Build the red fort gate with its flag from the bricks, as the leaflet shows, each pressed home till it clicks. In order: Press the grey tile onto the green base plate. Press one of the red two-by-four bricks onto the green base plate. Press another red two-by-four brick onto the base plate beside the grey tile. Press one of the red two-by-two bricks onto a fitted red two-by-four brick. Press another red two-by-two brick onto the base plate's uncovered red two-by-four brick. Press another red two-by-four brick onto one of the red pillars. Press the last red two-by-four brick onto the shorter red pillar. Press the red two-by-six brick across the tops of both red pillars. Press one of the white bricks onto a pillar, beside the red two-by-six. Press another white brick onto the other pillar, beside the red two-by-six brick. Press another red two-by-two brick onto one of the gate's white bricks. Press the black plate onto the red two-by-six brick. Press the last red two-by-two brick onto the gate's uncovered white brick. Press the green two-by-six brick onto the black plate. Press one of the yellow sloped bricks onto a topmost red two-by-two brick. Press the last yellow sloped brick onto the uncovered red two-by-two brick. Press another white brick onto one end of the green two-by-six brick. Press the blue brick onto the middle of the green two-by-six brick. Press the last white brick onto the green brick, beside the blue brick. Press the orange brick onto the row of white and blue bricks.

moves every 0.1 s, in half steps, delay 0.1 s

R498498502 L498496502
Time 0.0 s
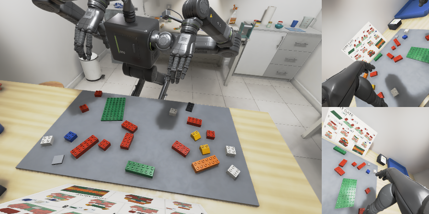C543 R441560394500600500462500408096t515488623i521606624m504606625r487607622l472604602e378527447 L516572381500600500538500593096t515512623i521394624m504394625r487393622l472396602e585563437

B501500505
B503499517
B506497535
R500498502 B509496551
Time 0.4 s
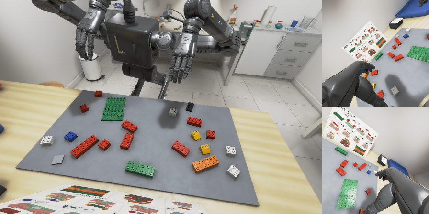C543 R443560392500600500465500406096t515488623i521606624m504606625r487607622l472604602e379527445 L519572383500600500535500594096t515512623i521394624m504394625r487393622l472396602e586562439

B512495563
B513495569
B513494572
L498498502 B512495569
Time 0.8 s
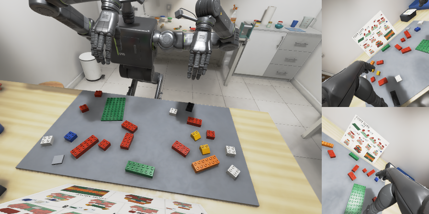C543 R459560387500600500482500402096t515488623i521606624m504606625r487607622l472604602e386527429 L536572391500600500518500598096t515512623i521394624m504394625r487393622l472396602e591563456

B511496562
R497498504 B509497549
B506497534
B503498515
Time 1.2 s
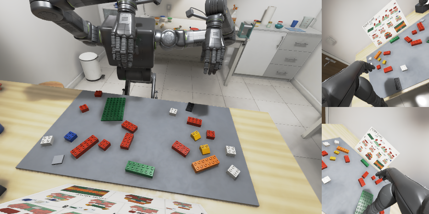C543 R475560385500600500498500400096t515488623i521606624m504606625r487607622l472604602e396527413 L550572401500600500502500600096t515512623i521394624m504394625r487393622l472396602e593563476

hold
hold
hold
hold
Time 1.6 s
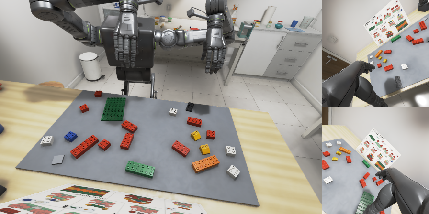C543 R476560385500600500500500400096t515488623i521606624m504606625r487607622l472604602e398527411 L551572402500600500500500600096t515512623i521394624m504394625r487393622l472396602e593563479

hold
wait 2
R498510500e503516490 L496508499e501514496
R498528498502500500500e507540481 L498526498502500500500e502536488
R498542498e508556475 L499540496e503558480
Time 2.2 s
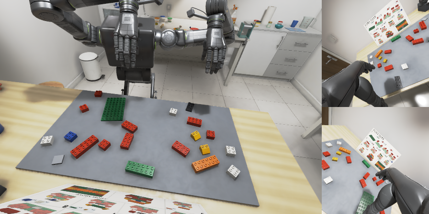C543 R476561384500600500500500400096t515488623i521606624m504606625r487607622l472604602e398527410 L551572402500600500500500600096t515512623i521394624m504394625r487393622l472396602e593563479

R498536498e507550479 L498536498e501562478
R497514504498500500500e506530489 L497516504498500500500e502540488
R497498510 L497498508
hold
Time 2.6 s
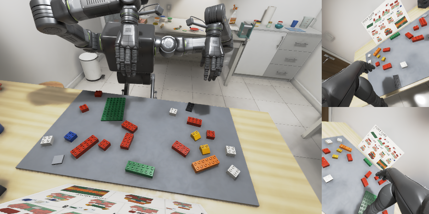C543 R476569383499600501500501400096t515488623i521606624m504606625r487607622l472604602e399537406 L551580401499600501500499600096t515512623i521394624m504394625r487393622l472396602e594574475

hold
R498502500500500500500
hold
hold
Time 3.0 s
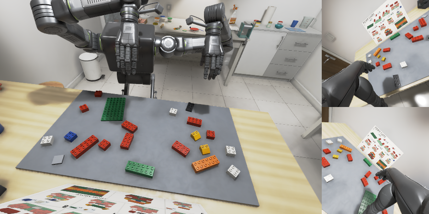C543 R476567385500600500500500400096t515488623i521606624m504606625r487607622l472604602e399537406 L551579402500600500500500600096t515512623i521394624m504394625r487393622l472396602e593574476

R498498502500500498500
R499502506503500494500 L495496503
R505506509510502489500e496504497
R510510512514502484500e494504497
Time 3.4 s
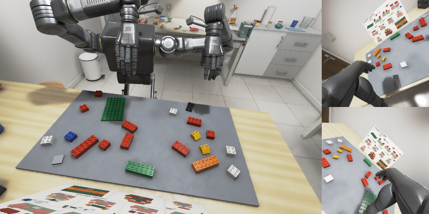C543 R477568385501600501500501400096t515488623i521606624m504606625r487607622l472604602e398537406 L551579402500600500500500600096t515512623i521394624m504394625r487393622l472396602e593574476

R516512516519504480500e490506497
R519514523526506475500e486508496
R522514527533508468500e483512493
R526510530538512463500e477514493
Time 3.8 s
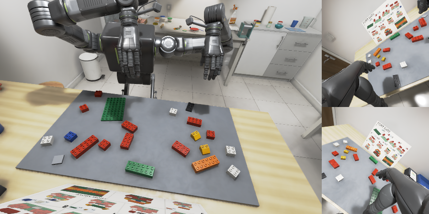C543 R480571388514598514498514401096t515488623i521606624m504606625r487607622l472604602e396538405 L551579402500600500500500600096t515512623i521394624m504394625r487393622l472396602e593574476

R529506536544516460500e477514493
R531498541553520455500e473514494
R533486541559524452500e471520492
R533474539568530451500e467524491
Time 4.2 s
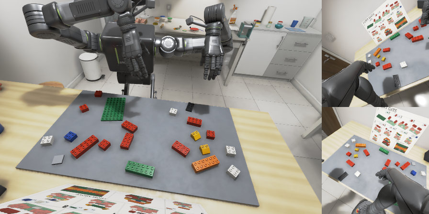C543 R488572396543582538496544410096t515488623i521606624m504606625r487607622l472604602e391541404 L551579402500600500500500600096t515512623i521394624m504394625r487393622l472396602e593574476

R533460535576536448500e465524493
R529444524584540449500e460522496
R523430509592544449500e456528496
R516418490600548450500e458530496
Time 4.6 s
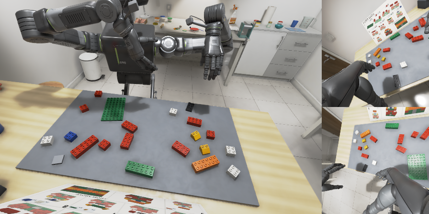C543 R496563403576535554501583444096t515488623i521606624m504606625r487607622l472604602e383546403 L551579402500600500500500600096t515512623i521394624m504394625r487393622l472396602e593574476

R505412468608550451500e458534496
R490410442616552452500e456534500
R476414414626554453500e452536499
R459426389632554454500e453536503
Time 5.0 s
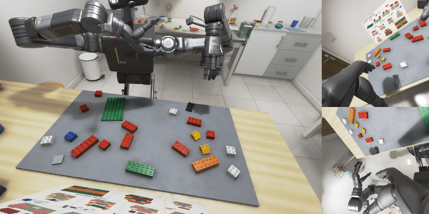C543 R499543396593472524526596510096t515488623i521606624m504606625r487607622l472604602e374552402 L551579402500600500500500600096t515512623i521394624m504394625r487393622l472396602e594574475

R442446366636554455500e453538505
R424474352638552453500e452534509
R407500343642552452500e454532512
R398522348641552449500
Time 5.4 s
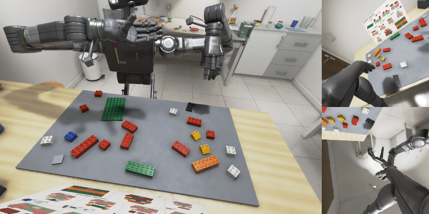C543 R488531367575454452566543562096t515488623i521606624m504606625r487607622l472604602e365558404 L551579402500600500500500600096t515512623i521394624m504394625r487393622l472396602e594574475

R396534364635552449500
R401538387622552449500
R408534412612552449500e482486516
R412532437604552450500e488478514
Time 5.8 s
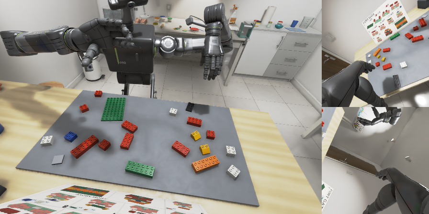C543 R466540337539504408586462535096t515488623i521606624m504606625r487607622l472604602e358562407 L550579401500600500500500600096t515512623i521394624m504394625r487393622l472396602e594574475

R415530456596552451500e490476515
R419538472587552454500e492476511
R419542486581554457500e496470516
R419548499574556464500e495468518 Le500498502
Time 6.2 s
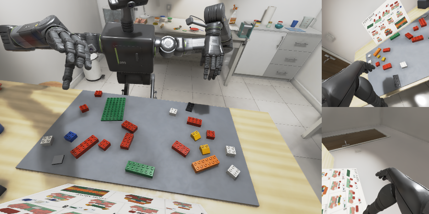C543 R448550327518556419566432467096t515488623i521606624m504606625r487607622l472604602e356558410 L551579402500600500500500600096t515512623i521394624m504394625r487393622l472396602e594574475

R420550509569558471500e497466518
R421550519562558477500e500468516
R419544527555558482500e499466518
R419540531548558487500e499468518
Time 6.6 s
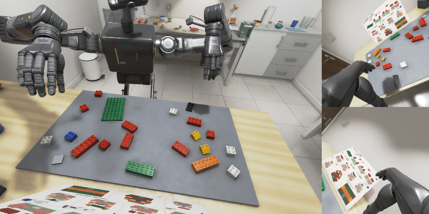C543 R432561330508586449528449419096t515488623i521606624m504606625r487607622l472604602e355552413 L550579402500600501500499600096t515512623i521394624m504394625r487393622l472396602e593574476

R424534536542554490500e500472516
R430528540537552493500e500474516
R436520541533548495500e500476516
R443516542529544496500e502476514
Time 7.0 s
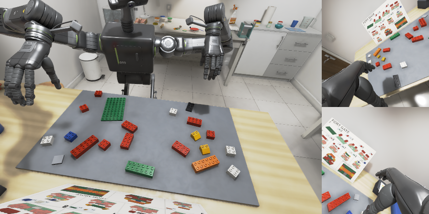C543 R417569338502597476489476403096t515488623i521606624m504606625r487607622l472604602e354547417 L550579402500600500500500600096t515512623i521394624m504394625r487393622l472396602e594574475

R450512539524538499500e500482512
R458506536520534501500e501486510
R465504531516528500500e501488508
R472502526512522500500e501488508
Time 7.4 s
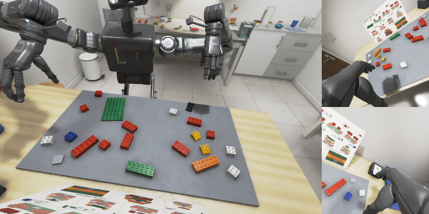C543 R407572346500600493462493408096t515488623i521606624m504606625r487607622l472604602e354543420 L550579402500600500500500600096t515512623i521394624m504394625r487393622l472396602e594574475

R479500519508516499500
R486500514506510501500
hold
R497498504
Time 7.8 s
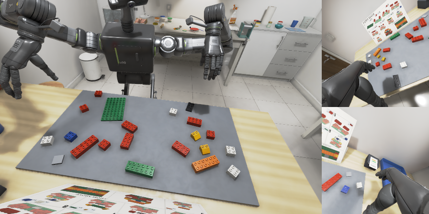C543 R403573351500600500450500413096t515488623i521606624m504606625r487607622l472604602e353541421 L550579402500600500500500600096t515512623i521394624m504394625r487393622l472396602e594574475

hold
hold
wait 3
R495496503
hold
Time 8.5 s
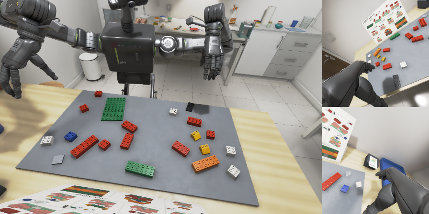C543 R402573351500600500450500413096t515488623i521606624m504606625r487607622l472604602e354541421 L550579402500600500500500600096t515512623i521394624m504394625r487393622l472396602e594574475

hold
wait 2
Lr500503501
Li501500500m501500500r500525500l501510505
Li502500500m502500500r501555484l504540505
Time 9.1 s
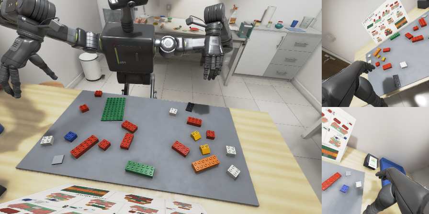C543 R402573351500600500450500413096t515488623i521606624m504606625r487607622l472604602e353541421 L551579402500600500500500600096t515512623i521394624m504394625r487396622l472396602e594574475

Li502500500r502557458l507562483
Lr502535448l506549456
Lr501511468l503521457
Ll500501478
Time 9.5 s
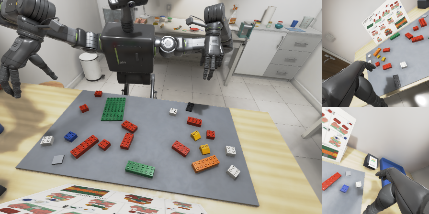C543 R402573351500600500450500413096t515488623i521606624m504606625r487607622l472604602e353541421 L551579402500600500500500600096t515512623i523395624m506394625r489460574l479462575e594574475

Lr501500498l500500495
Lr501500498l500500498
Ri499500500m500491500r500498500 Lr500500498
Ri497500500m500470494r500475500l501490505 Lr500500496l500499497
Ri495500500m501448474r501445484l504460505 Lr500500498
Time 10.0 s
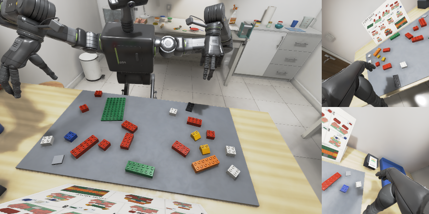C543 R402573351500600500450500413096t515488623i520606624m504600625r487604622l472604602e353541421 L551579402500600500500500600096t515512623i523394624m506394625r490460569l479461562e594574475

Rm502451454r502442458l507438483 Lr500500498
Ri497500500m502473459r502465448l506451456
Rm501492477r501489468l503479457
Rl500499478
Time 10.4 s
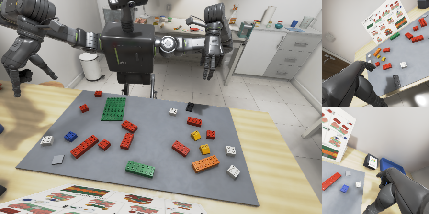C543 R402573351500600500450500413072t515488623i515605624m506544578r489540574l479538575e353541421 L551579402500600500500500600096t515512623i523394624m506394625r490460566l478461560e594574475

Rr501500498l500500495
R498500502t500503501i500493502r500501496l500500496 L498500500t500497501i500506501m500503500e499496504
R500508498500498500500t500508501i500487501 L497504495t500491501i500512501m500509500e501496508
R503518490500494500500t500511501i500485498 L495512489500504500500t500488501i500514500m500512500e499494506
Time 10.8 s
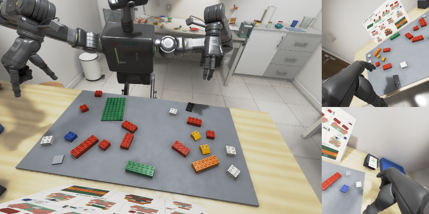C543 R402573351500600500451500413068t515489624i515601625m506544575r490540568l479539561e353541421 L551579401500600501500499600096t515511624i523399625m506396625r490460566l478461560e594574475

R507530481500486500500t500512500i500489494r500500499 L495520481498506500500t500488500i501512500m500512500e499496506
R510536471500482500500t500510496i500490486 L494526471498508500500t500489500i501512500m500512500e499498494
R511544465500478498500t500511490i501489485 L491532464500508500500t500487500i500513500m500512500e500498486
R514548462498476498500t500512483i500494491 L490536458500510500500t500486500i500505500m500512500e498490484
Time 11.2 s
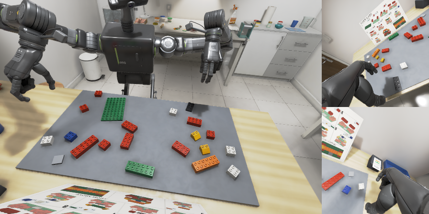C543 R404580346499600500459500409042t516505622i515581614m506544575r490540566l478539560e353544419 L550584397500600500505500600065t515495624i524417625m506412625r490460566l478461560e593573476

R514556462498476500500t501510486i501497496 L490540458500510500500i500505500m500505500e497484490
R516560462500476500500t499503499i500497498m500500499 L490540460498510500500t500497500m500505500
R516564462500476500500t500510502i502488496m500500497r500500497l501501498 L490544460498510500500t500501500i500501500m500501500
R516564460498476498500t500501499i500499500m500500499r500500499l501500500 L490546458498510500500t500492499i499504499m500506499r500499499l501500499
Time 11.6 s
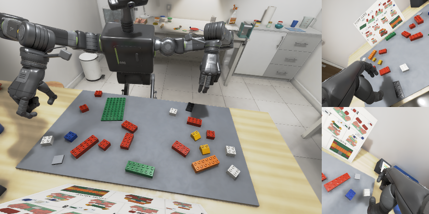C543 R407591338500600501475501403028t516516611i516575607m506544574r490540566l478539560e354550415 L548593388500600501512499599047t515484624i524423625m506421625r490460566l478461560e593570474

R514566460498474498500t501507495i501495499m500500499r500500499l500500499e507532479 L488548458498508500500t500498500i500501500m500502500r500499500l501500500
R514564462498474500500t500498496i499506501m500500502r500500501l500500501 L488548458498508500500t500494499i500504500m500504499r500500499l500500499
R516564462500476500500i499504501r500500501 L490546458498510500500t500503500i500499500m501499500r500500501l500501500
R516560462500476500500m500500501 L492544458498510500500
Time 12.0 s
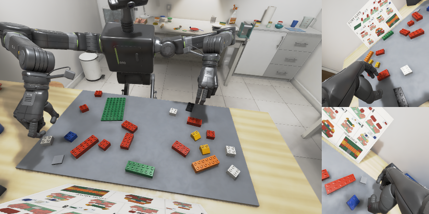C543 R411605330500600500493500400022t516521607i517573607m506544574r490540565l479539559e355557411 L546603379500600500518500598038t515479624i524426625m506425625r490460565l479461559e592563471

R514556460498476500500t500498500 L492540458500510500500m500498501l500500501
R516552462498476500500 L492538460500510500500
R513546465498478498500 L489532462498510500500
R512538469498480498500 L490528468498508500500
